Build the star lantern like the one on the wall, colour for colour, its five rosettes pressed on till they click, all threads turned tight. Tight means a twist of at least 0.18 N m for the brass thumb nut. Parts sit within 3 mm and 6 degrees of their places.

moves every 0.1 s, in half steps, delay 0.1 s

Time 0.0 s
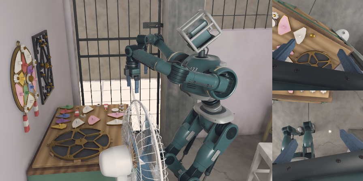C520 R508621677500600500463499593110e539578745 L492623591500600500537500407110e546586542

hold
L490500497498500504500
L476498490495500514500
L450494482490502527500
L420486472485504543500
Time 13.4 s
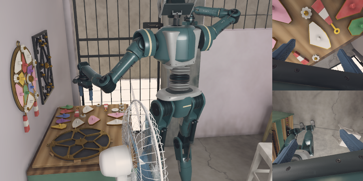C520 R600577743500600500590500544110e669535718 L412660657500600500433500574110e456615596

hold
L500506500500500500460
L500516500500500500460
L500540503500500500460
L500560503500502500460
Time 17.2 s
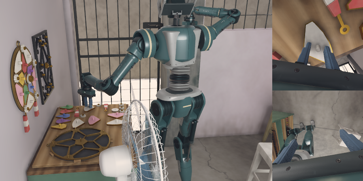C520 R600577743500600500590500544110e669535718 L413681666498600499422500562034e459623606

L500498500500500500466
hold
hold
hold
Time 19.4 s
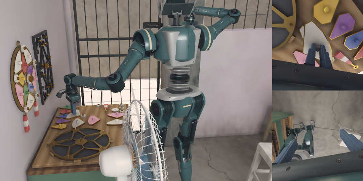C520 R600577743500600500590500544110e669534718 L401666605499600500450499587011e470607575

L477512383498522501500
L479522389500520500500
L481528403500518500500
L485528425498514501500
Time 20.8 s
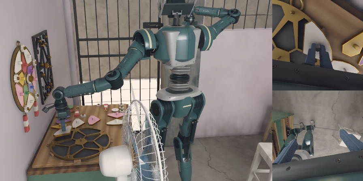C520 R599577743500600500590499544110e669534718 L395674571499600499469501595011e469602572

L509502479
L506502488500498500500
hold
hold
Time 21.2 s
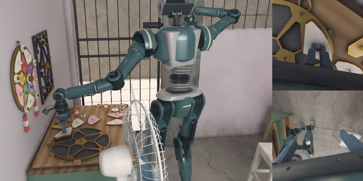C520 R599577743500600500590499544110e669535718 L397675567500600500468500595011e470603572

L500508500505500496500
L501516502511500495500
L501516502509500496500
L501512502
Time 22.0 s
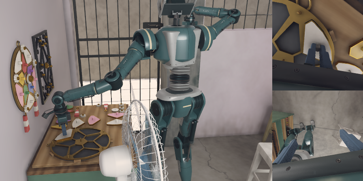C520 R600577743500600500590500544110e669535718 L397678567502600505468496595011e468603574

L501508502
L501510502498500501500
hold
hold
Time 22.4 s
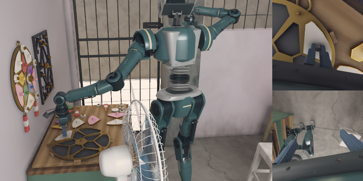C520 R600577743500600500590500544110e669535718 L397679567499600500468499595011e470604574

L500502500
hold
L500502500500500500513
hold
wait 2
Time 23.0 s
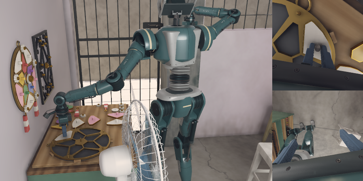C520 R600577743500600500590499544110e669535718 L397680567499600500468500595023e470604574

hold
hold
L500490500
L501476502
L508462511
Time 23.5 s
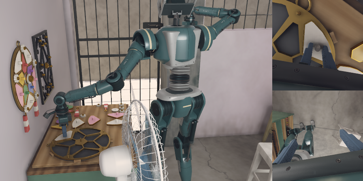C520 R599577743500600500590499544110e669535718 L397680567499600500468500595024e470604573

L517458527500502500500
L531466556499504498500e538512487
L546476580499504498510e548532497
L554488594500504500500e546530499
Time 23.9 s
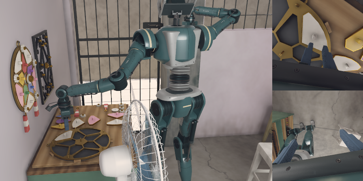C520 R600577743500600500590499544110e669535718 L401671574499600500470500595024e475603570

L557496602500504500500e539522499
L558500604500504500500e530520503
L559502605502506499500e522520506
L559508605502506499500e515522511
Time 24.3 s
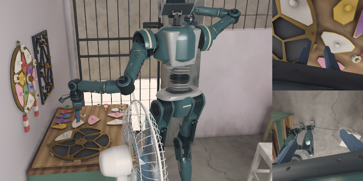C520 R600577743500600500590499544110e669534718 L413670595498600499472501596034e484609570

L557512602499504498500
L549516588499504498500
L538518566502504499500
L524518540
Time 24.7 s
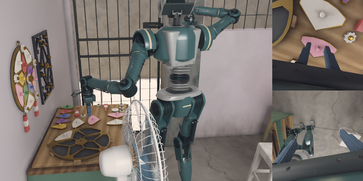C520 R600577743500600500590499544110e669534718 L425672617499600498476502597034e486613573

L510514517
L504508505
hold
hold
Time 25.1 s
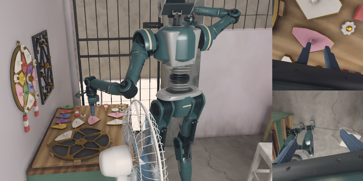C520 R599577743500600500590499544110e669534718 L428675622499600499477501597034e486615574

hold
L499492498
L499486498
L501492487
L502502476500498500500
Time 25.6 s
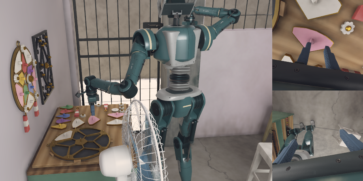C520 R600577743500600500590500544110e669534718 L428673622499600499477501597034e486615574

L502510479
L502512489
L499508496
hold
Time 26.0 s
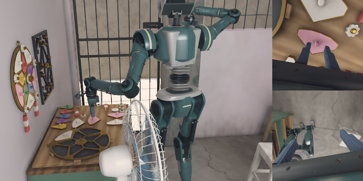C520 R600577743500600500590500544110e669534718 L428675618499600499476500597034e489614572

L500500500
hold
L500504500
L500514500
L500526500
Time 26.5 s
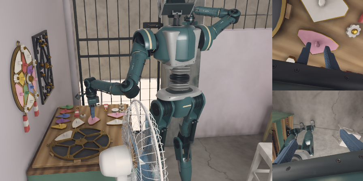C520 R600577743500600500590500544110e669534718 L428675618499600499476501597034e489614573

L500528500
L500522500
L500512500
L500504500
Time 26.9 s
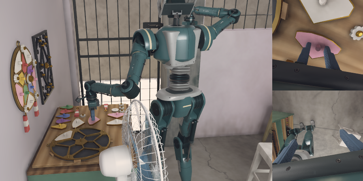C520 R599577743500600500590499544110e669534718 L428681618499600499476501597034e489616574

hold
L500500500500498500466
hold
L500500500500500500500
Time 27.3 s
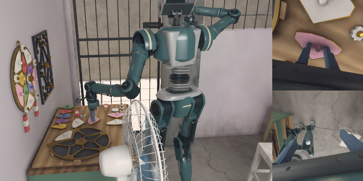C520 R600577743500600500590499544110e669534718 L428681618499600499476501597029e489616574

hold
hold
hold
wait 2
L501488484500492500500
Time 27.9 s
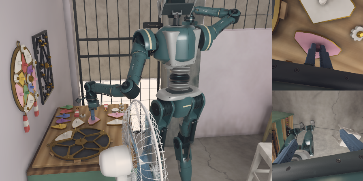C520 R600577743500600500590499544110e669534718 L428681618499600499476501597012e489616574

L503472463500480500500
L505458432500460500500
L504448403500444500500
L505452385500434500500
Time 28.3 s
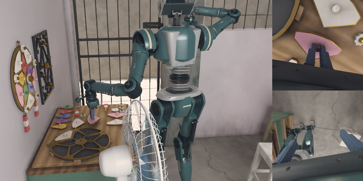C520 R599577743500600500590499544110e669534718 L429677612499600499465500594012e494614571

L505462378499428498500e547494490
L505478375499426498500e539500496
L505492375500428500500e529500499
L507498374500428500500
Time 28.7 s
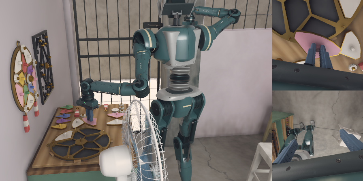C520 R600577743500600500590500544110e669535718 L430668587500600500424500565012e504612568

L507500374500426500500
L504504376497428500500
L504506376497428500500
L504512376498428501500
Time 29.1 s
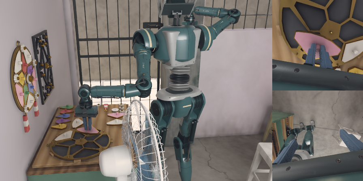C520 R600577743500600500590500544110e669534718 L431668556500600500400500508012e506612568

L503522379498430501500e462496498
L504528396497440500500e453496500
L502530417497452500500
L499524451497472500500
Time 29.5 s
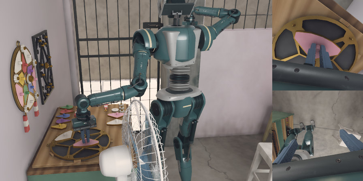C520 R600577743500600500590500544110e669535718 L433671533500600501407501463012e498610567

L499516481498488501500
L498508494
L499504498500500500500
hold
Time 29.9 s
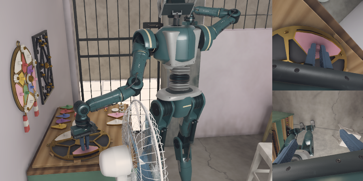C520 R600577743500600500590500544110e669535718 L433675524500600500416500446012e494609567

hold
hold
hold
L501502504501502494500
L503504508503502488500
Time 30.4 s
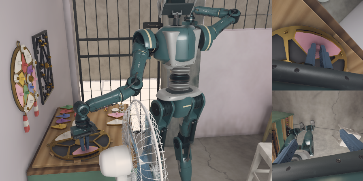C520 R600577743500600500590499544110e669535718 L433676524500600500416500446012e494609567

L505506506
L504508502502500496500
L503510500
L498510501
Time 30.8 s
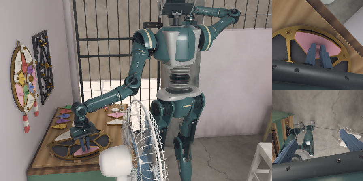C520 R599577743500600500590499544110e669535718 L434677525506600502416506447012e491608567

L496506498
L495502496
L498502497496500505500
L500504500495500511500
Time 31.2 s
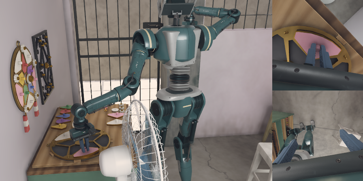C520 R600577743500600500590499544110e669534718 L433678525506600502416506447012e489608568

L500508500497500510500
L500510500498500504500
L500508500
hold
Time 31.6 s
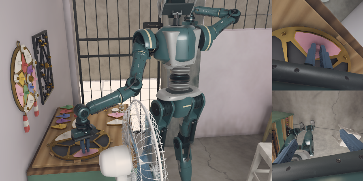C520 R600577743500600500590500544110e669534718 L433680525501600499416500446012e493610568

hold
L500502500500500500512
hold
hold
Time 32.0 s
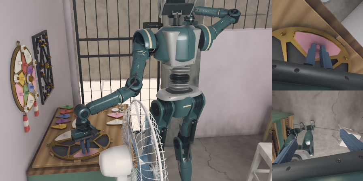C520 R600577743500600500590500544110e669535718 L433680525501600499416500446012e493610568

hold
hold
hold
L500488500
L502474503500502500500
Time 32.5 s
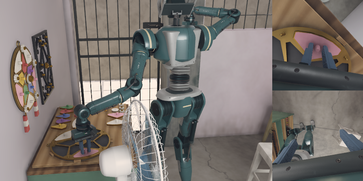C520 R599577743500600500590499544110e669535718 L433680525501600499416500446024e493610568

L506462515500508500500
L512456531500518500500e539502496
L522460561500534500500e561512502
L535472589500550500510
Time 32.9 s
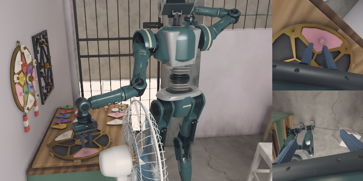C520 R599577743500600500590499544110e669534718 L435672530501600499411500455024e499610567

L542488608502560499500
L544496614502564499500
L544502619502566499500
L544502619502568499500
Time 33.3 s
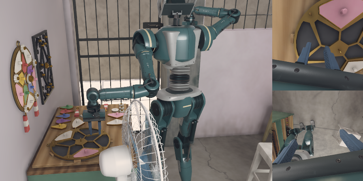C520 R600577743500600500590499544110e669534718 L444669553500600498400500498034e516612569

L544502619502568499500e551510522
L544502619502566499500e545522534
L541502618502566499500e537514527
L541502618502566499500e531502515
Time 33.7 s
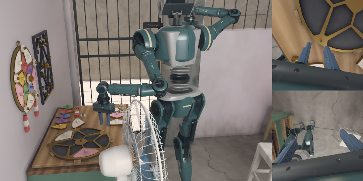C520 R600577743500600500590499544110e669534718 L453669579500600498412501547034e528614574

L542508615502564499500e522496506
L542514613502564499500e512498503
L536518597502556499500
L528520576502542499500
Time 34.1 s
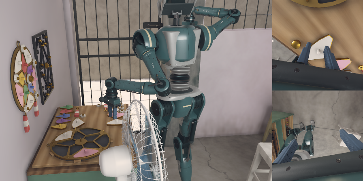C520 R600577743500600500590499544110e669534718 L462671603499600498444501583034e533614576

L517518547500526500500
L507514520
L501508504502502499500
L500504500
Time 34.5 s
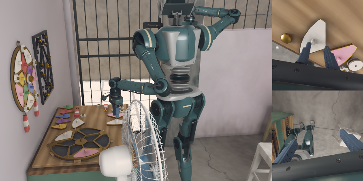C520 R600577743500600500590499544110e669535718 L466674612499600498458501591034e532615577

hold
hold
L500492500
L500486497
